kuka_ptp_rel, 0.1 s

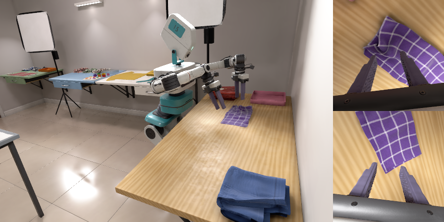R joints 111 41 -92 125 -95 86 21, 438 -124 874, 42 4 -91, 82 -45 36, 52. L joints 100 23 -81 85 -85 103 113, 497 92 880, 5 0 -100, 76 -65 4, 53. Torso joints 188. Base. Camera 862 -1292 1369, -54 75 -38, 83 56 -8

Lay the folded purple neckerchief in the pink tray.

R: PTP_REL {A1 -0.11, A2 -1.14, A3 0.33, A4 -0.94, A5 0.77, A6 0.39, A7 3.84}
R: GRIP(54.0)
L: PTP_REL {A1 0.06, A2 -1.84, A3 -0.12, A4 -3.17, A5 -0.27, A6 0.10, A7 -4.68}
L: GRIP(55.4)
